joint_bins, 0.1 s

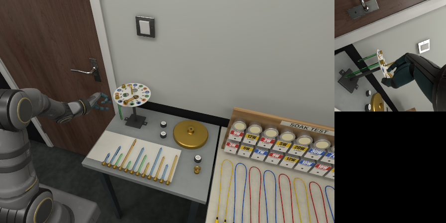R joints -8 18 14 124 60 -50 -59, 548 52 221, 46 -41 -78, 86 -1 51, 11, tips 13 23 104, 13 56 106, 5 37 62. Torso joints 579. Base. Camera -36 -402 847, 69 21 -69, 30 -95 1

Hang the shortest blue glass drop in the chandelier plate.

124 131 132 134 142 114 149 35 128 128 128 128 128 128 128 128 128 128 128 128 128
